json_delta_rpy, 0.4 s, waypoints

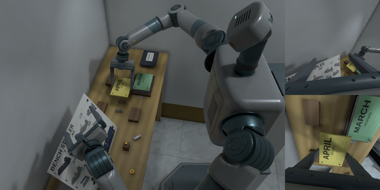R 519 -431 104, 7 34 -94, -98 18 -1, 104. L 634 31 386, 46 -84 -29, -72 -55 43, 128. Base. Camera 369 611 1203, 2 -66 -75, -100 -2 -1

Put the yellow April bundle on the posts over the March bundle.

{"right": {"position": {"x": -90.5, "y": -72.4, "z": -1.0}, "rotation": {"roll": 0.0, "pitch": 0.3, "yaw": 0.1}, "grip": 0.78}, "left": {"position": {"x": -0.1, "y": 0.2, "z": 0.1}, "rotation": {"roll": 0.0, "pitch": -0.1, "yaw": 0.0}}, "base": {"forward": 0.2, "left": 0.1, "turn_left": 0.0}}
